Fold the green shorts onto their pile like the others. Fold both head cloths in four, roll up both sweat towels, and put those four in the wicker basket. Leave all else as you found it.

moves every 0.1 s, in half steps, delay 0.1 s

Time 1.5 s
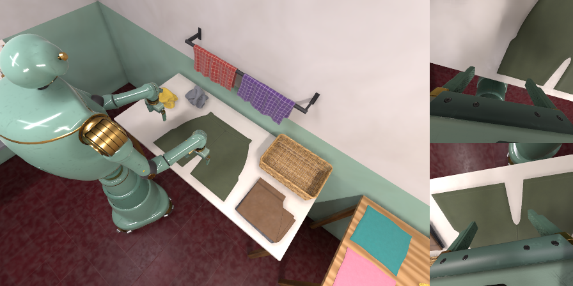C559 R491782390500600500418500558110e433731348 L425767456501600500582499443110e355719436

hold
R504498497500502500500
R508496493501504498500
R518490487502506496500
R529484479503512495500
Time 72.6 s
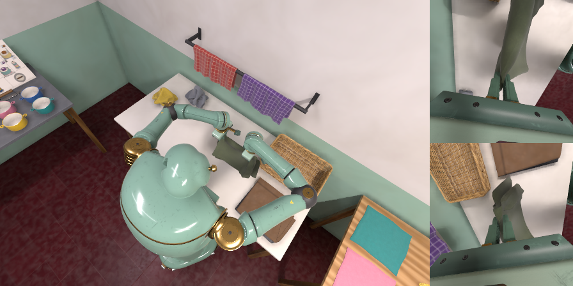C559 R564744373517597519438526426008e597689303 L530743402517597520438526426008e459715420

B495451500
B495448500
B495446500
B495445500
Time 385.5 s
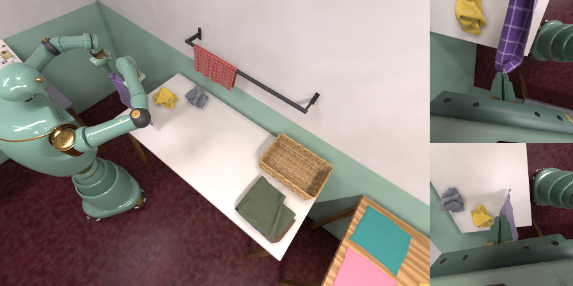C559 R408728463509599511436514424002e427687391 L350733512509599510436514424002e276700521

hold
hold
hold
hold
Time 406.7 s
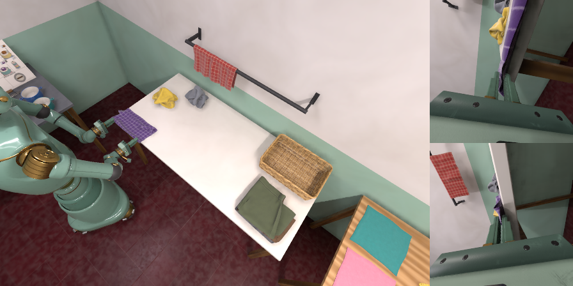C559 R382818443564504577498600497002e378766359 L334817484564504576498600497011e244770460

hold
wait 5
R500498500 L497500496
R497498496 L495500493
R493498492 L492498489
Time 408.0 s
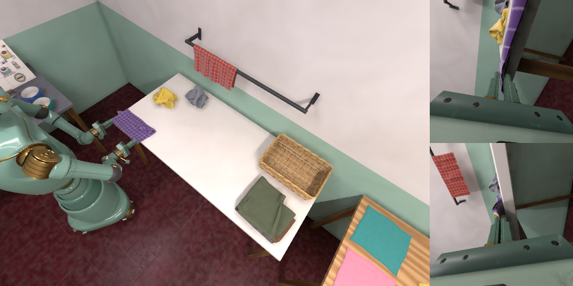C559 R380818440564503577498600497002e378766357 L332817481564504576498600497011e242771459

R493500492 L493498492e499498502
hold
hold
hold
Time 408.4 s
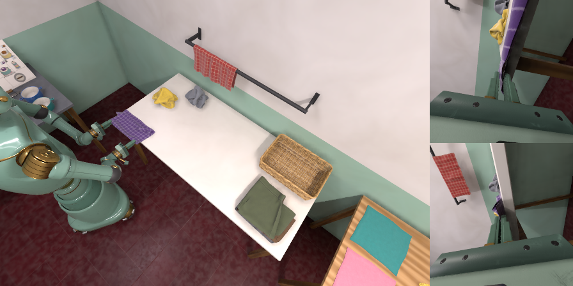C559 R379818439564503577498600497002e377767356 L330817479564504577498600497011e241771459

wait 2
L500502500500500500510
L500504500500500500523
L503506499
L504506500500500500504
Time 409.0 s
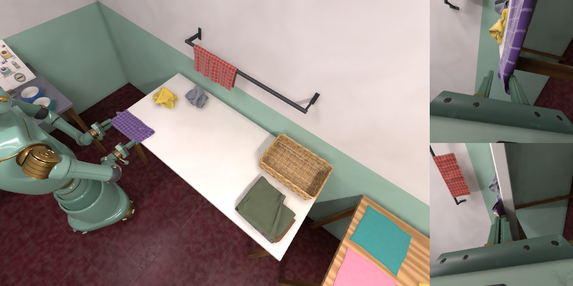C559 R379818439564503577498600497002e377767356 L331818479564504577498600497034e242771458

L509506505
L513504509
L514500512
L512500511500500500488
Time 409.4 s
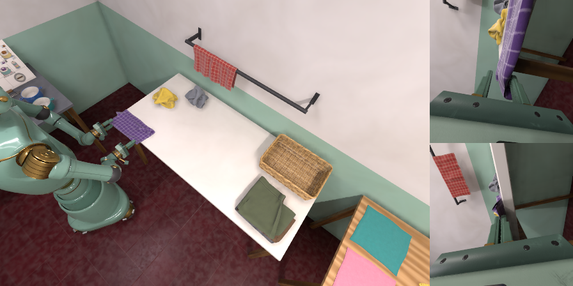C559 R379818439564503577498600497002e377767356 L333819481564504577498600497038e245771458

L508498506
L503494504500500500483
L501494503
L502494501500500500493
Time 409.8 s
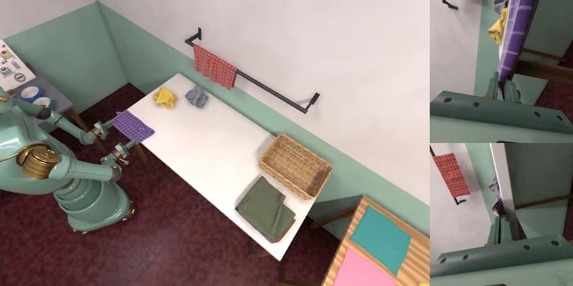C559 R379818439564503577498600497002e377767356 L334819482564504577498600497014e245771458

L500494500
L500494500
hold
hold
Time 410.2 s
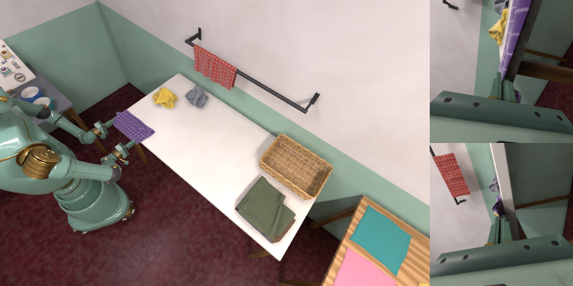C559 R379818439564503577498600497002e377767356 L335818482564504577498600497004e245771459

L499498502500500500495
hold
L500500500
hold
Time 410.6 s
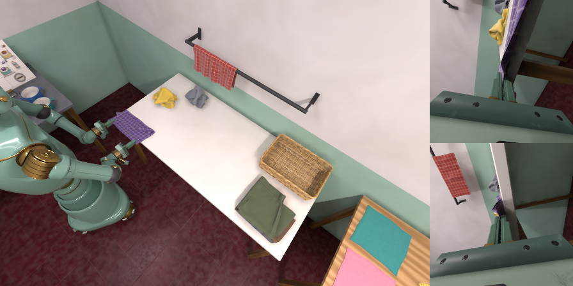C559 R379818439564503577498600497002e377767356 L335818483564504577498600497002e245770459

hold
hold
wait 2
R501496498499500502500 L498496499
R501492498498500504500 L500492500499500502500
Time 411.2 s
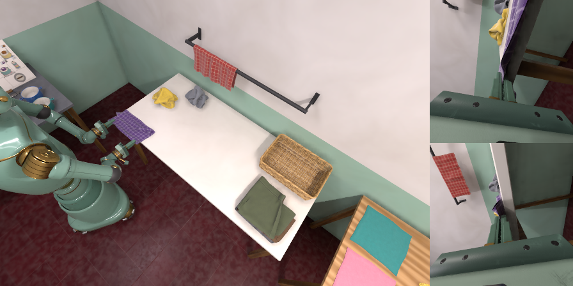C559 R379818439564503577498600497002e378767356 L335818482564504576498600497002e245770459

R500486500496500504500 L499488502496500504500
R501480503493500505500 L501482503492500507500
R503472504490500506500 L504476502491500509500
R504466504488500510500 L504472502488500510500
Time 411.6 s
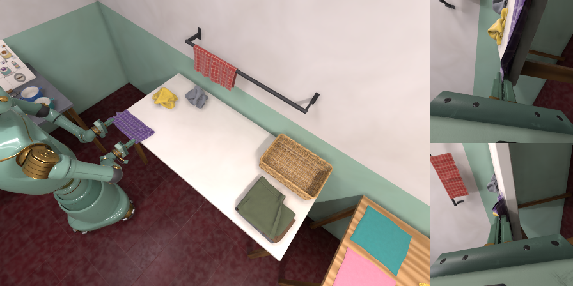C559 R379815439564508576494600494002e381765355 L335815483564508576495600494002e243769461

R504466504487500512500 L504468506488500510500
R505466507488500510500e531472500 L505468507488500510500e494478530
R507464508487500512500e529470504 L507468508486500511500
R510464512487500512500e529470501 L509468509486500511500
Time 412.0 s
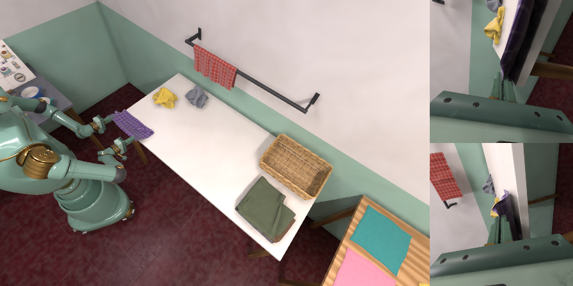C559 R380807440563522575486598483002e389757354 L336808484563522575486598483002e240764469

R511464514487500512500e525472504 L510468512487500512500
R513462513486502511500e525472504 L511468514487500512500
R514462516486500511500 L514468516487500512500
R515464519487500512500 L514468516488498510500
